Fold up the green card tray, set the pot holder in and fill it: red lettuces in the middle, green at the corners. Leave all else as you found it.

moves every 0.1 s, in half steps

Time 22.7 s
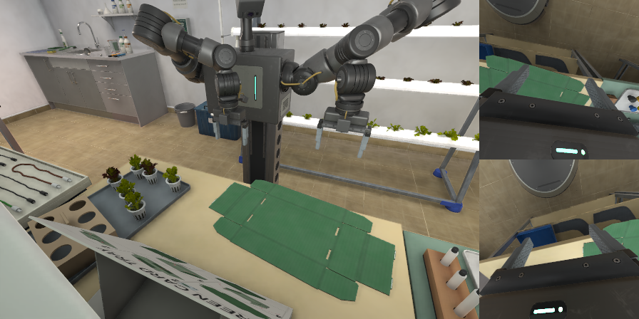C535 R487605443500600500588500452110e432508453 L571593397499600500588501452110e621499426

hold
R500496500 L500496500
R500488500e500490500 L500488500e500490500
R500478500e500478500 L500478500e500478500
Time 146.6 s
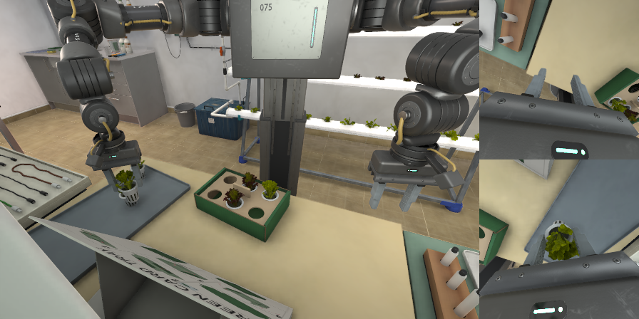C535 R417596373500600499403499474052e395498422 L575592337501600500402501518050e627498354

R537424496500518500500
R565454491502532499500e520474475
R592482487502544499500e535488454
R608498485500552500500e545500441
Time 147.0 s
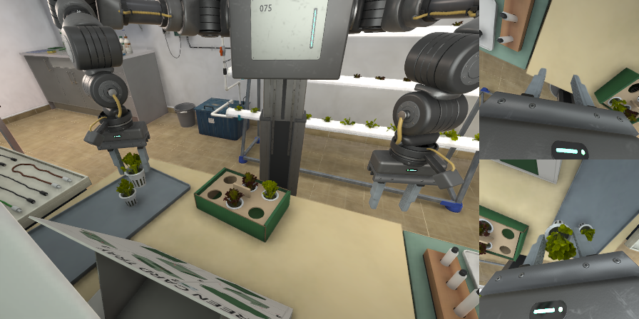C535 R429585371500600500400500495052e399492418 L575592337501600500402501518050e627498354

R614506484500556500500e552502436
R615506486502556499500e561494432
R613504485500556500500e568492434
R614504484500556500500
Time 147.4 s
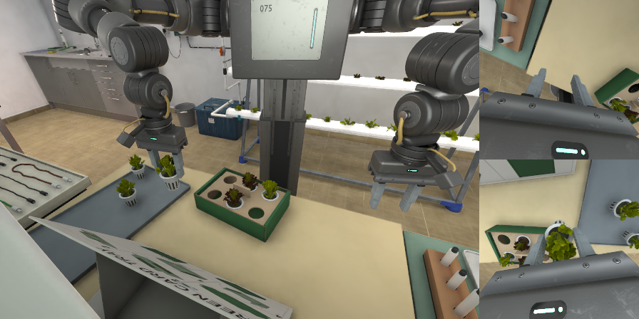C535 R453586368499600500406500535052e412492404 L575592337501600500402501518050e628498354

R614504484500556500500
R614504484499556498500e580504442
R615506486499556498500e590496445
R611506486500556500500e592500450
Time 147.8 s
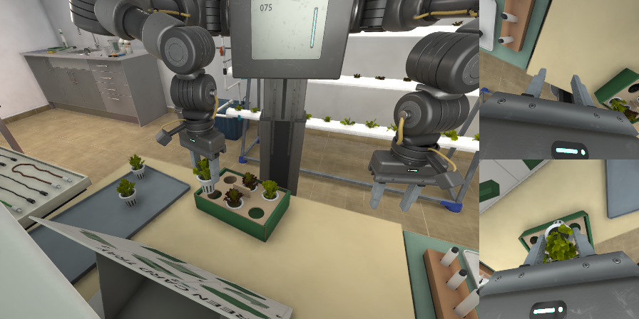C535 R477587364500600500428500569052e429493391 L575592337501600500402501518050e627498354

R611504486500556500500e594512456
R611502486500556500500e595506462
R594504488499548498500e586496472
R576504491499536498500e570498481
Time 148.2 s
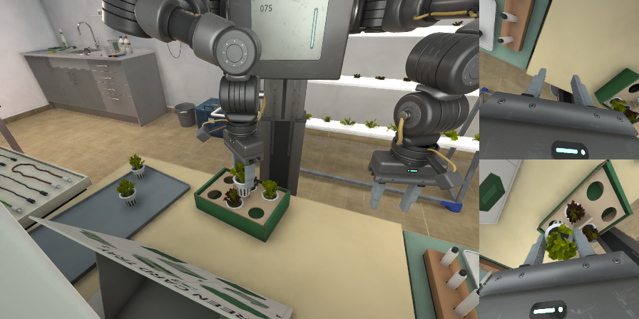C535 R500588361500600500459500591052e449494383 L576592337501600500402501518050e627498354

R543500496500522500500e541498490
R517500500500510500500
R502500499
hold
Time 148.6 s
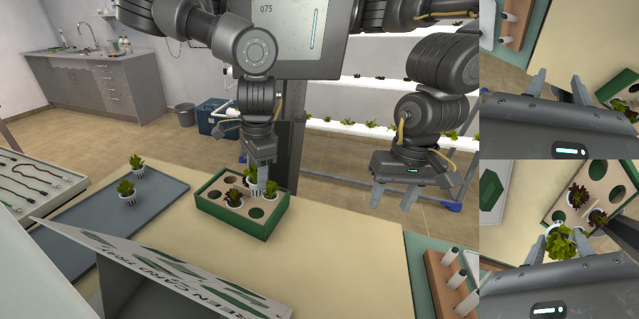C535 R506589361500600500469500595052e455494381 L575592337501600500402501518050e628498354

hold
hold
R502518499500502500500
R502538499
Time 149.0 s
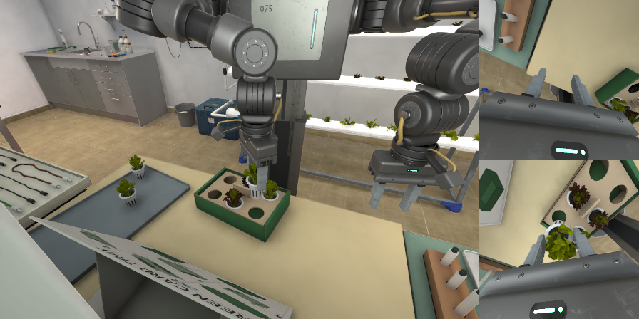C535 R506590360500600500469500595052e455495381 L576592337501600500402501518050e628498354

R500556500
R497566499
R498574501
R500574500
